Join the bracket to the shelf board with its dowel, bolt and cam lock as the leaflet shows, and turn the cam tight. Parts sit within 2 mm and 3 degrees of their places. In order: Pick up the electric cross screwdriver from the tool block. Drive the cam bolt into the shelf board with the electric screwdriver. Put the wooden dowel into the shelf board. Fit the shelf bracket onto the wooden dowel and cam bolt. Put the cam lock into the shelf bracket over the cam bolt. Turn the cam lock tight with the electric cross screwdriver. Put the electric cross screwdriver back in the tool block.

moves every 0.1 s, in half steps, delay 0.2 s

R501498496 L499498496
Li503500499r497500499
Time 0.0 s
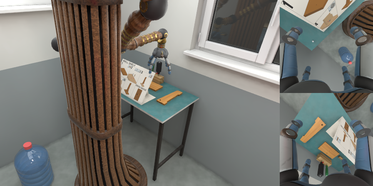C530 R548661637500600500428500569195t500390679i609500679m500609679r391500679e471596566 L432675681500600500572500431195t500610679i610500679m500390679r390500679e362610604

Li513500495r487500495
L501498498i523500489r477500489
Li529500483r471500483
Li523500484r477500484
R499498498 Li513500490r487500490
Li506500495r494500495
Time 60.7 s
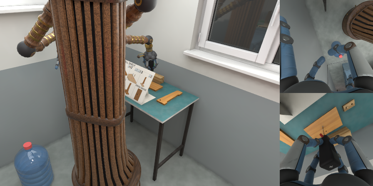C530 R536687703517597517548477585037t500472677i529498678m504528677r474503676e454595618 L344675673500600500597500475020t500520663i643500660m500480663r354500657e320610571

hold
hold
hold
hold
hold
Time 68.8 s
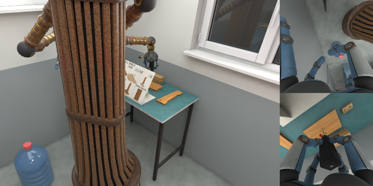C530 R537688701509598520548478585036t500472677i530496678m507527676r476505676e457596618 L344675673500600500597500475020t500520663i643500660m500480663r354500657e320610572

R503516495
R503518497
hold
hold
hold
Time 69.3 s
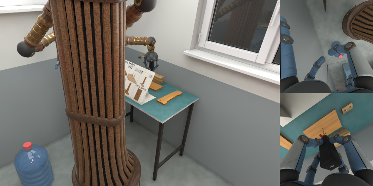C530 R537689701509598520548478585036t500472676i530495678m508527676r476506675e457596618 L344675673500600500597500475020t500520663i643500660m500480663r354500657e320610572

R503518495
hold
hold
Ri452507466
hold
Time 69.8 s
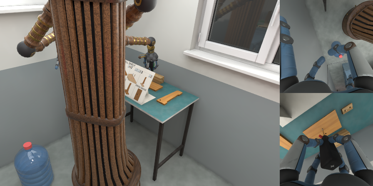C530 R537689701509598520548478585035t500473676i530493677m512527676r478509675e457596618 L344675673500600500597500475020t500520663i643500660m500480663r354500657e320610572

hold
R505498495
R505480495
R505468497
R501464496m491456469r540494469
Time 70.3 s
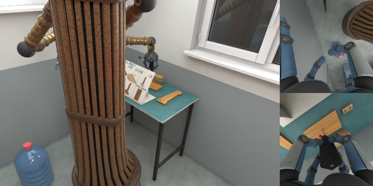C530 R537688701508598520548479585035t500472676i530493678m511527676r477507676e457596618 L344675673500600500597500475020t500520663i643500660m500480663r354500657e320610572

R499476496
Ri453506467
hold
hold
hold
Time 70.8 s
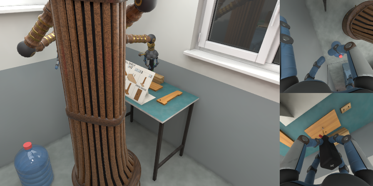C530 R537683701509598519549479584035t500472676i530493678m510527676r477507676e455595619 L344675673500600500597500475020t500520663i643500660m500480663r354500657e320610571

hold
hold
Ri453505467m492456469r540495469
R502498498
R502498498
hold
